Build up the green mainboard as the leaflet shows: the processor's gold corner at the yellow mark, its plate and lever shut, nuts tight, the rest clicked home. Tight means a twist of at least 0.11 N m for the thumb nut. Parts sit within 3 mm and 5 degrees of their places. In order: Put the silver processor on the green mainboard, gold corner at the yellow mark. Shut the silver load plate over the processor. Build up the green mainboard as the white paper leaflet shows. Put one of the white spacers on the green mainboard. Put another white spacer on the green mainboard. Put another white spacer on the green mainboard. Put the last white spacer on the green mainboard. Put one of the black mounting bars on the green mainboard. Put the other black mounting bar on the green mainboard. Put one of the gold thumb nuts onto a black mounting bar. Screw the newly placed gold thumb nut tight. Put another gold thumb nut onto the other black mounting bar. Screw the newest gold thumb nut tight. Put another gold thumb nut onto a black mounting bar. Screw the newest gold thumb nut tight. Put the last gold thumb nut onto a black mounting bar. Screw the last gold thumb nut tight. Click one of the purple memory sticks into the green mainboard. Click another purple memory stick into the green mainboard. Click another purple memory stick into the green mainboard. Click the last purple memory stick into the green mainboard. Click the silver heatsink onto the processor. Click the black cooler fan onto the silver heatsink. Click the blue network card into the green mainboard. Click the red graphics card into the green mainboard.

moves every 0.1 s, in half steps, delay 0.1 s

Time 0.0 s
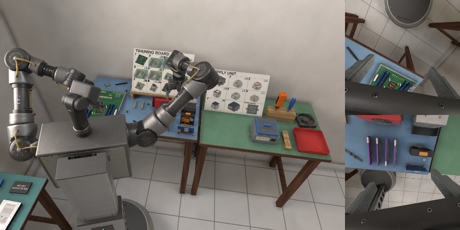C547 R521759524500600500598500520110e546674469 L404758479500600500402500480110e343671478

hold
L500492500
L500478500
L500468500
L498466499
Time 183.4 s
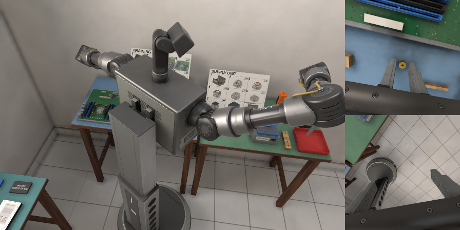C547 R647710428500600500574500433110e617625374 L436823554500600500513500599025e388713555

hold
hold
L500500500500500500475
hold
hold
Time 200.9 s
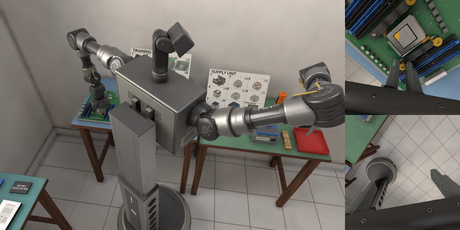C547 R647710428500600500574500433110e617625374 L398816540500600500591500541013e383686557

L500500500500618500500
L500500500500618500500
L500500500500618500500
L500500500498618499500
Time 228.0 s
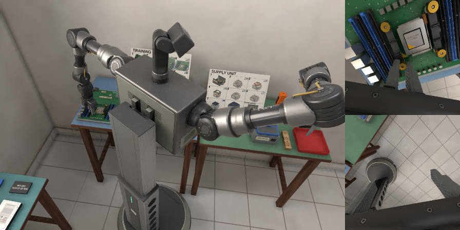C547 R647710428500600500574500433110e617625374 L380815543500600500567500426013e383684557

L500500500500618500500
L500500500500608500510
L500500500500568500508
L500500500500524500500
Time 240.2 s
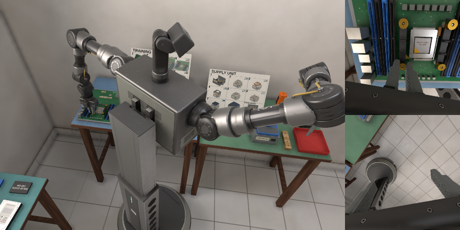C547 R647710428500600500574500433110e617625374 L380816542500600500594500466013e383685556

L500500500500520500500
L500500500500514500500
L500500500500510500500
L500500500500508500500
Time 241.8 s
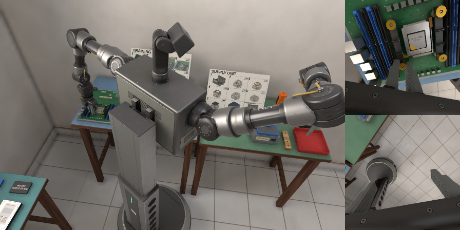C547 R647710428500600500574500433110e617625374 L379816542500600500584500445013e383685556

hold
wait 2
L500500500500500500510
L500500500500500500509
hold
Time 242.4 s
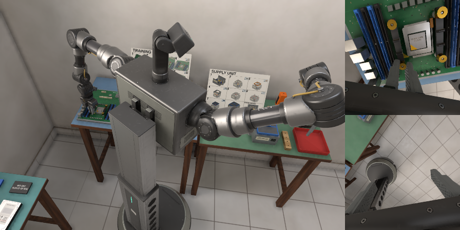C547 R647710428500600500574500433110e617625374 L379816542500600500584500446016e383685556

hold
L500498500
L500486500
L503470499
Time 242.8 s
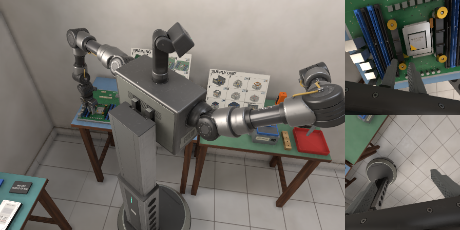C547 R647710428500600500574500433110e617625374 L380815542500600500584500446022e383685556

L521456500
L540448501
L554448504
L559454504
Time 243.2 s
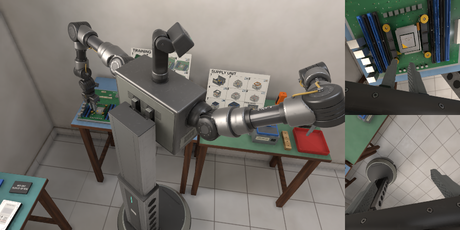C547 R647710428500600500574500433110e617625374 L385805543500600500584500446022e386677559

L547466500
L536476501
L522486501
L515490501
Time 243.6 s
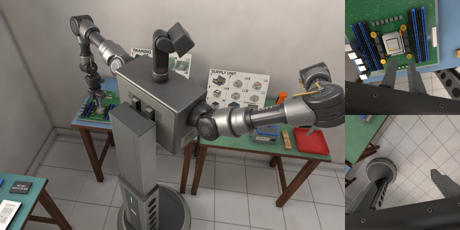C547 R647710428500600500574500433110e617625374 L395798543500600500584500446022e389669562

L511494501
L506496501
hold
hold
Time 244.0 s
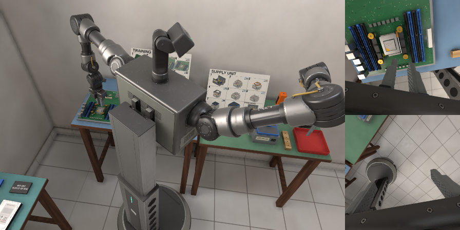C547 R647710428500600500574500433110e617625374 L397797543500600500584500446022e390667562

L500500500
hold
B499500501
B495500509
B488500524
R496498498 L497500496 B480499542
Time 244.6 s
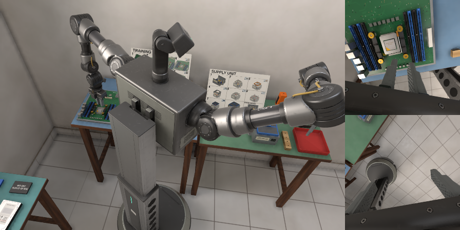C547 R647710429499600500575500434110e617625375 L396797542500600500585500447022e389667560

R492496498 L492500494 B473499556
B468498564
B465498568
B467498566
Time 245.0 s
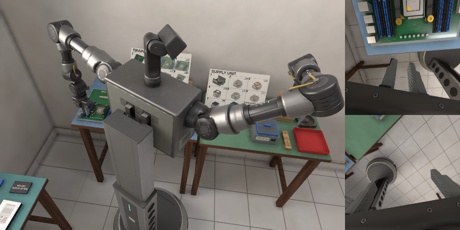C547 R639710444499600500584500446110e618625386 L374797518500600500592500460022e364667535

R504502500 B471498558
B476499547
R505502503 B484499530
R504502502 L504500505 B493500512
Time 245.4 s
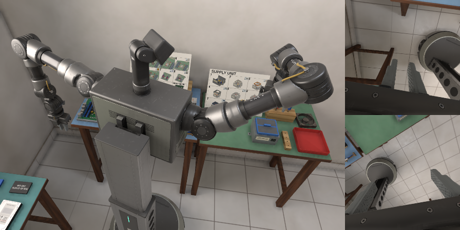C547 R627709460500600500592500461110e617625400 L353797485500600501597500477022e341667501

R504502502 L503500506 B497500495
B497500477
R505502498 L503498504 B494500462
L503498499 B492500448
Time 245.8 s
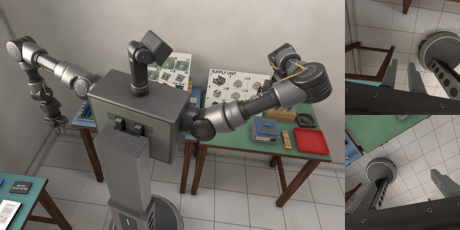C547 R626710458500600500592500461110e616625397 L352797485500600500597500477022e340667499

B490500439
R499498493 L500498496500502500500 B488500433
R499500497 L500500500 B488500430
B489500432
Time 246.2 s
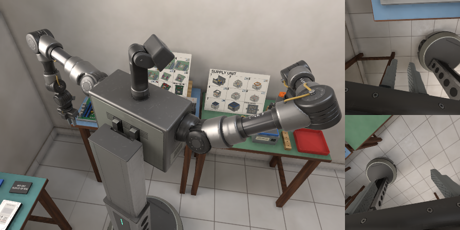C547 R630710425500600500584501446110e609625368 L365797501500600500591500459022e355667518

B490500439
B491500448
B493500461
R499500502 L498500499 B496500476
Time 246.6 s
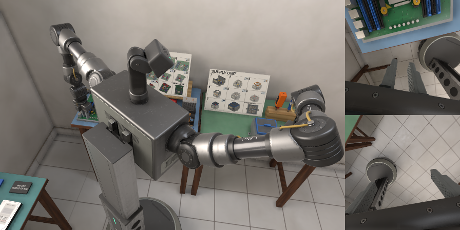C547 R627710390500600500571501430110e594625336 L383797517500600500581500442022e378667536

B498500491
R501500507 L497502501500498500500
hold
hold
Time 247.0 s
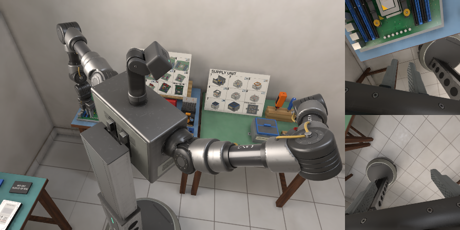C547 R626710385500600500569501428110e593625334 L386797518500600500580500440022e380667538

hold
hold
hold
hold
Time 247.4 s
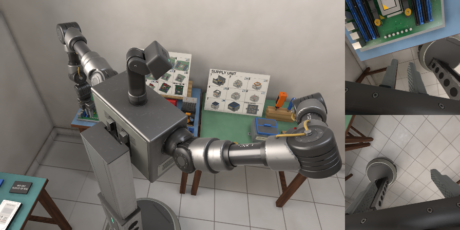C547 R626710385500600500569500428110e593625334 L385797518500600500580500440022e380667538

hold
L516502504500498500496
L537504504500494500500
L570508506500490500500
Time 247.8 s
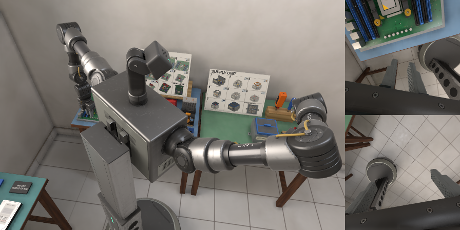C547 R626710386500600500569500428110e593625334 L386797519500600500580500441022e380667538

L599510510500486500500
L619512516500482500500
L625512517500480500500
L619512516499482502500
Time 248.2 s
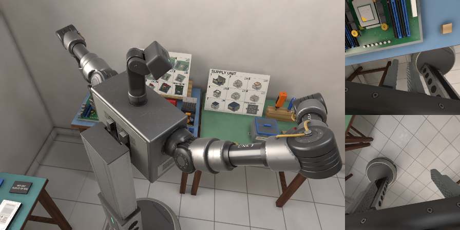C547 R626710385500600500569500428110e593625334 L406800521500600500586500449018e377675537

L611512517499482502500
L611512517500482500500
L620512517500482500500
L617510515499484502500e601622523
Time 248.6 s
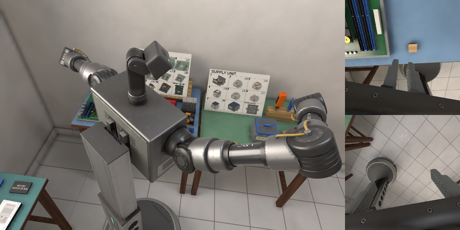C547 R626710385500600500569500428110e593625334 L431802525501600500593499462018e376707532

L601510511500486504500e609556547
L591508512501488503500e601516552
L594508512500486500500e604506547
L606510514500484500500e618508543
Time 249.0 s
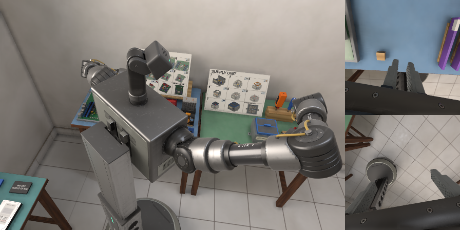C547 R627710386500600500569500428110e593625334 L455804528500600500596500473018e397723540

L606514514500484500500e615506535
L591516512500486500500e597502522
L566516508500490500500e569498514
L541516504500494500500e544494510
